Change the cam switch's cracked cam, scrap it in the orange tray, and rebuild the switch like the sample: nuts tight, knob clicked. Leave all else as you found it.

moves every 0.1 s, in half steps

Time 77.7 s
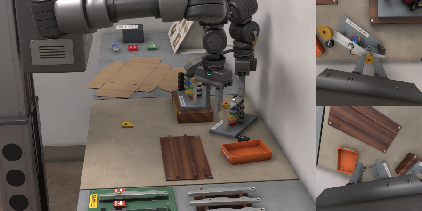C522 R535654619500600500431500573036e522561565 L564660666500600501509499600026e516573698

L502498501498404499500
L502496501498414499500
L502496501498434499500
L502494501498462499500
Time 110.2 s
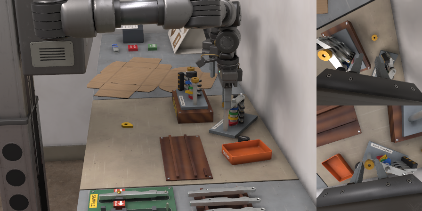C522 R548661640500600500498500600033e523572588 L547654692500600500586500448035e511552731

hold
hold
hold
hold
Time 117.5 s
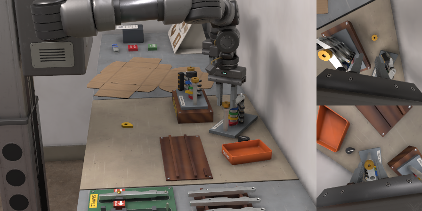C522 R548661640500600500418500557033e523568589 L547654692500600500586500448035e511553731

R500500500500608500500e500498500
R500500500500604500500
R500500500500588500500
R500500500500570500500
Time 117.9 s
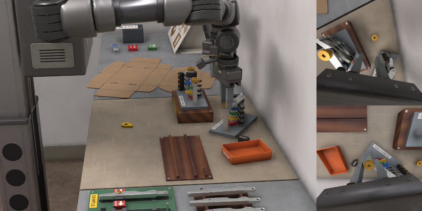C522 R548661640500600500478500598033e523570589 L547654692500600500586500448035e511553731

R500500500500540500500
hold
hold
hold
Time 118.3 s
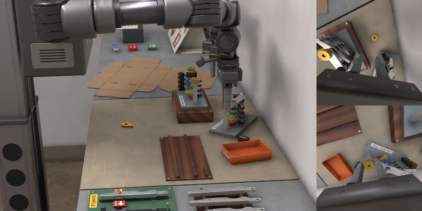C522 R548661640500600500496500600033e523571589 L547654692500600500586500448035e511553731

R500500500500500500487
hold
hold
hold
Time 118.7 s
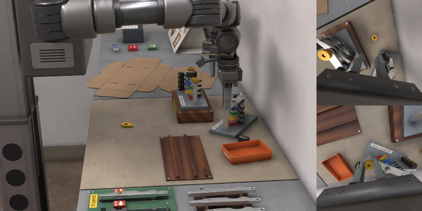C522 R548661640500600500496500600026e523571589 L547654692500600500586500448035e511553731

R498498499500486500500e499490502
R498498499500460500500
R498498499500432500490
R498498499500410500500e498476504
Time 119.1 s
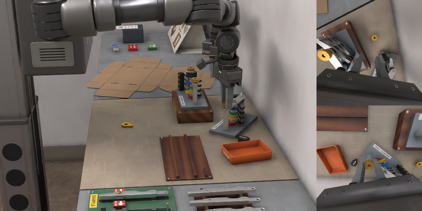C522 R548661640500600500461500592026e523569589 L547654692500600500586500448035e511552731

R498498499500396500500
R498498499500394500500
R498498499500392500500e496470509
R498498499500392500500
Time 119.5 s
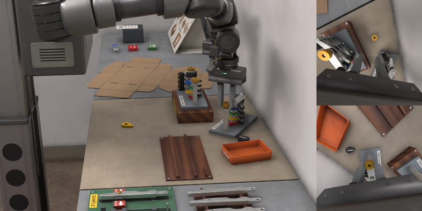C522 R548661640500600500407500538026e522564591 L547654692500600500586500448035e511552731

R498498499499392502500
R498498499499394502500e493472514
R498498499500392500500
R498498499500392500500e497486507
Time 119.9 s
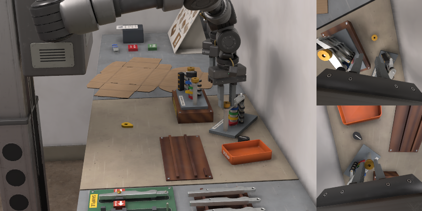C522 R548661640500600500408500460026e521558594 L547654692500600500586500448035e511553731

R498498499499394502500e499496502
R500498500499392502500e500502500
R500498500500392500500e500500500
R500498500500394500500e500500500
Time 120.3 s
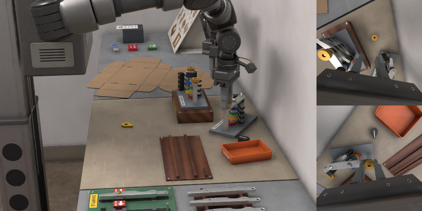C522 R548660640500600500464500407026e521558594 L547654692500600500586500448035e511553731

R500498500500394500500e500500500
R500498500500394500500e499498502
R500498500500392500500e500500500
R500498500500392500500e500500500
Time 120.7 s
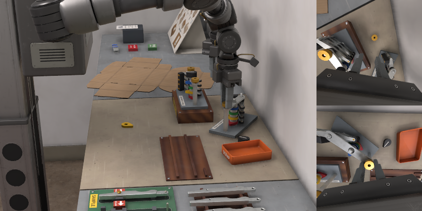C522 R548660640500600500541500409026e521558594 L547654692500600500586500448035e511552731

R500498500500392500500e499496502
R500498500500394500500e500498500
R500498500500392500500e500500500
R500498500500392500500e500500500
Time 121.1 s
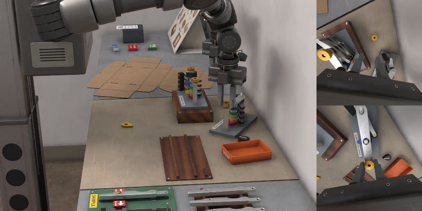C522 R548660640500600500594500465026e521558594 L547654692500600500586500448035e511552731

R500498500500392500500e500500500
R500498500500392500500
R500498500500394500500e499498502
R500498500500392500500e502506496
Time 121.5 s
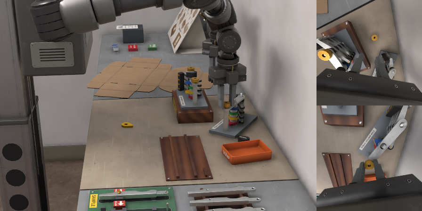C522 R548660640500600500591500541026e521557595 L547654692500600500586500448035e511552731

R500498500500392500500
R500498500500392500500
R498498499500402500500
R498498499500418500500
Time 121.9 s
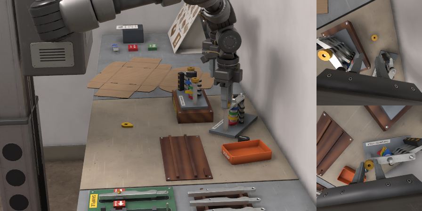C522 R548660640500600500539500592026e520554596 L547654692500600500586500448035e511552731

R498498499500444500500
hold
R498498499500494500500
hold
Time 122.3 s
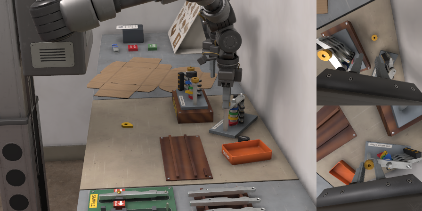C522 R548660640500600500522500598026e519553598 L547654692500600500586500448035e511552731

hold
R498498499500500500510
R498498499500500500507
hold
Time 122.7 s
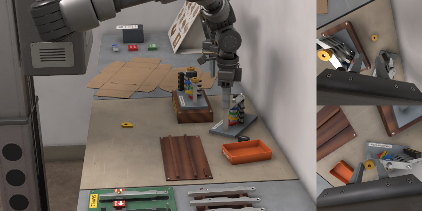C522 R548660640500600500522500598035e519553598 L547654692500600500586500448035e511552731

R500500500
R502500501500516500500
R500500500500540500500
R500500500500568500500
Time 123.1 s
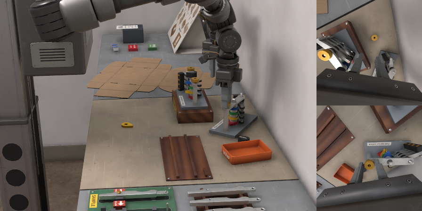C522 R548660640500600500540500592033e520553597 L547654692500600500586500448035e511552731

R500500500500590500500
R500500500500602500500
R500500500500606500500
R500500500500606500500
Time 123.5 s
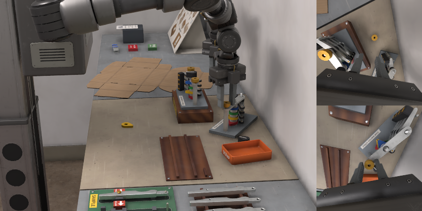C522 R548660640500600500592500539033e521559594 L547654692500600500586500448035e511552731

R500500500500608500500
R498500499500608500500
R500500500500608500500
R500500500498606499500
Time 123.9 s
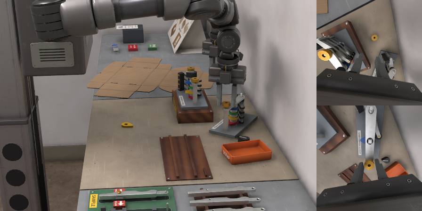C522 R548660640499600500592501462033e523565590 L547654692500600500586500448035e511552731

R500500500498606499500
R498500499500606500500e501510494
R498500499500606500500
R500498500500606500500e500498500
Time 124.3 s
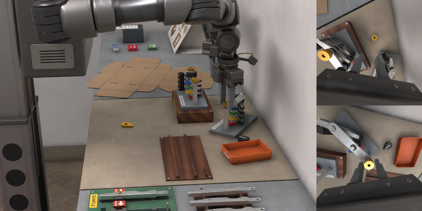C522 R548660640500600500538500408033e523568589 L547654692500600500586500448035e511553731

R500500500500608500500e500494500
R499500502498608499500e500498504
R497500501498608499500e500498500
R500498500500608500500e500498500
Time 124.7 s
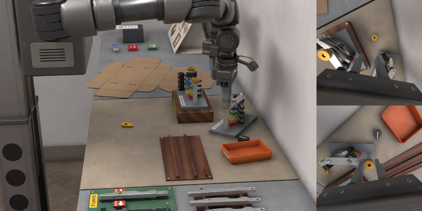C522 R548660640500600500461500408033e523568590 L547654692500600500586500448035e511552731

R501502498500608500500e500500500
R500500500500608500500
R498500499500606500500e500500500
R500498500500608500500e499492502
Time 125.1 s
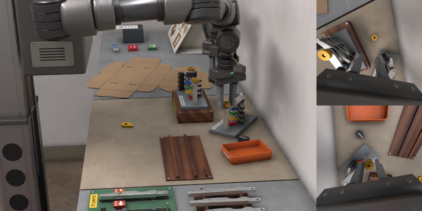C522 R548660640500600500407500463033e523568589 L547654692500600500586500448035e511552731

R500498500500608500500e498494504
R498502499500608500500e499500502
R500498500500608500500
R500500500500608500500e500500500
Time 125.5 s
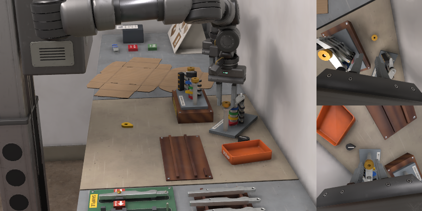C522 R548660640500600500409500541033e523568589 L547654692500600500586500448035e511552731

R500502500500606500500
R500498500500606500500e499496502
R498500499500608500500
R500498500500598500500
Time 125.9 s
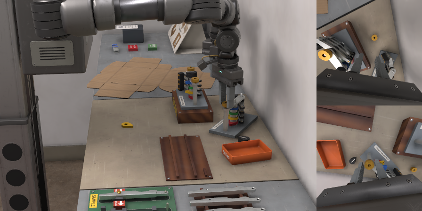C522 R548660640500600500464500593033e523568589 L547654692500600500586500448035e511552731

R500502500500582500500
R502500501500556500500
R500500500500526500500e500498500
hold
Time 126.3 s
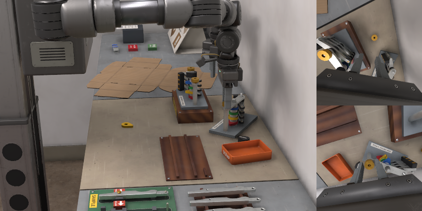C522 R548660640500600500497500600033e523571588 L547654692500600500586500448035e511552731

R497498501
hold
R500500500500500500487
hold
hold
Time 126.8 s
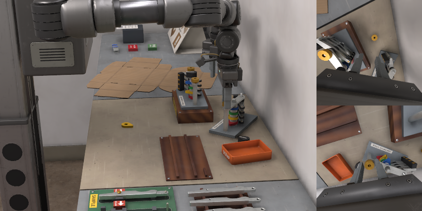C522 R548660640500600500497500600033e523571589 L547654692500600500586500448035e511552731

hold
hold
hold
R500498500500486500500
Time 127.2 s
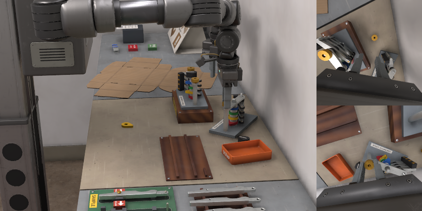C522 R548660640500600500496500600025e523571589 L547654692500600500586500448035e511552731

R500498500500460500500
R500498500500432500490
R500498500500410500500
R500498500500398500500
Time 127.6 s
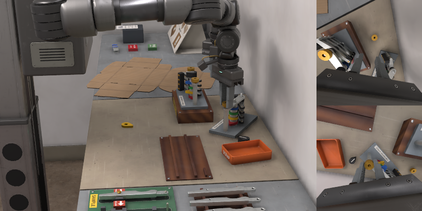C522 R548660640500600500445500584025e523569589 L547654692500600500586500448035e511552731

R500498500500392500500e497468507
R500498500500392500500
R500498500500394500500
R500498500500394500500
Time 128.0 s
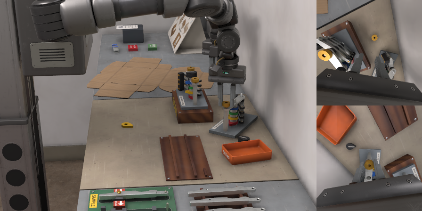C522 R548660640500600500402500520025e522563591 L547654692500600500586500448035e511552731

R500498500500392500500e494470513
R500498500500392500500
R500498500500392500500
R500498500500392500500e497488505
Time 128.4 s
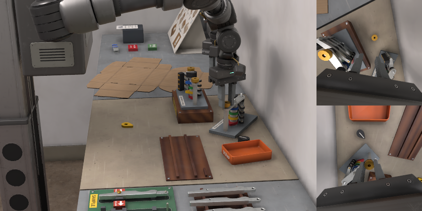C522 R548660640500600500417500443025e521558594 L547654692500600500586500448035e511552731

R498498499500394500500e500498500
R498498499500394500500e501504498
R498498499500392500500
R500498500500392500500e500500500
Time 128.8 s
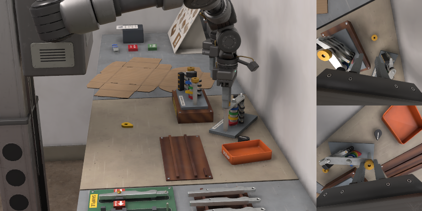C522 R548660640500600500482500402025e521557594 L547654692500600500586500448035e511553731

R500498500500392500500e502504496
R498498499500392500500e500498500
R498498499500392500500e499496502
R498498499500392500500e501504498
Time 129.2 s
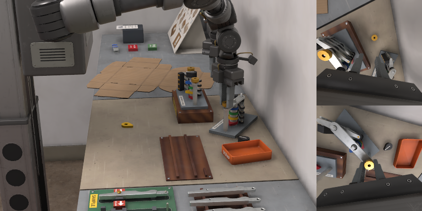C522 R548660640500600500557500418025e521557594 L547654692500600500586500448035e511552731

R498498499500394500500
R498498499500392500500e500500500
R498498499500392500500e501502503
R500498500500394500500e500500500
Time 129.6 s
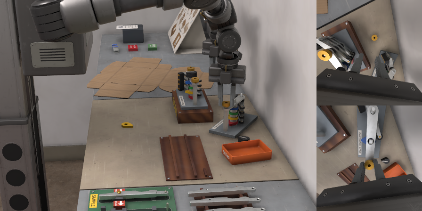C522 R548660640500600500599500484025e521557594 L547654692500600500586500448035e511552731

R500498500500394500500e499498502
R500498500500392500500e499498502
R500498500500392500500e499498502
R500498500500392500500
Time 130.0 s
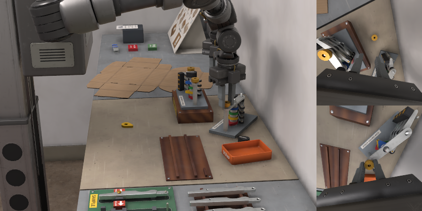C522 R548660640500600500581500558025e521557594 L547654692500600500586500448035e511553731

R500498500500392500500
R500498500500402500500
R500498500500418500500
R500498500500444500500
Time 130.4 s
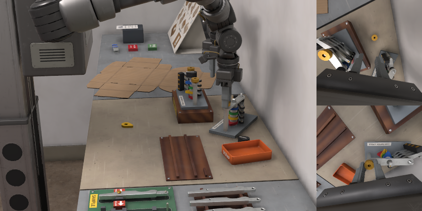C522 R548660640500600500528500596025e519553597 L547654692500600500586500448035e511553731

R500498500500474500500
hold
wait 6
R500498500500500500510
R500498500500500500508
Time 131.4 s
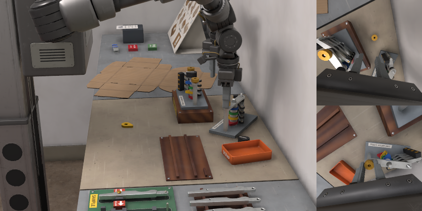C522 R548660640500600500522500598025e519552598 L547654692500600500586500448035e511553731

hold
hold
R498500499500516500500
R498500499500542500500
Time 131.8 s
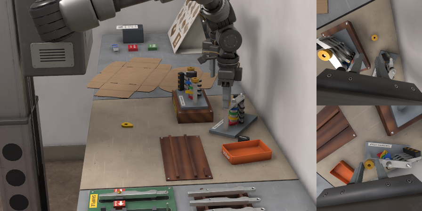C522 R548660640500600500526500596033e519552598 L547654692500600500586500448035e511553731

R500500500500568500500
R500500500500592500500
R500500500500606500500
R500500500500610500500
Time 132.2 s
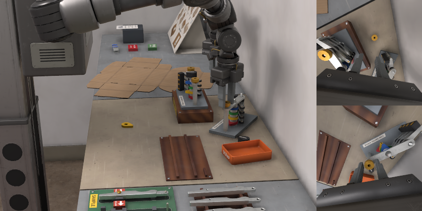C522 R548660640500600500578500563033e521556595 L547654692500600500586500448035e511553731

R500500500500610500500
R498500499500610500500
R500500500498610499500
R501500498498610499500
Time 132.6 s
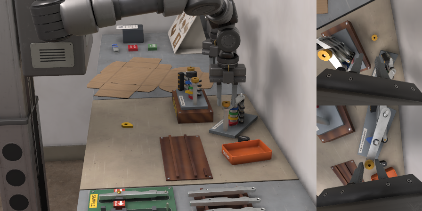C522 R548660640500600500599500486033e522562591 L547654692500600500586500448035e511553731

R500500500500612500500
R500500500500610500500
R500500500500610500500e502514496
R500500500500610500500e500502500
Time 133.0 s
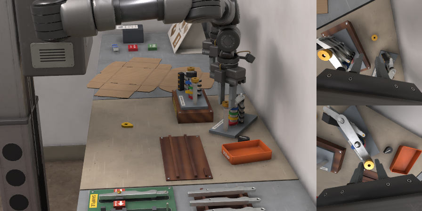C522 R548660640500600500558500418033e523567589 L547654692500600500586500448035e511552731

R497500501500610500500e500500500
R497500501500610500500e499504502
R500500500500610500500e500500500
R501500498500610500500e499498502
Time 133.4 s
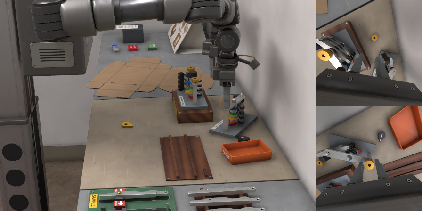C522 R548660640500600500480500402033e523568589 L547654692500600500586500448035e511552731

R500498500498610499500e500496500
R498500499500610500500e499498502
R498500499500612500500e500502500
R500498500500610500500e500500500
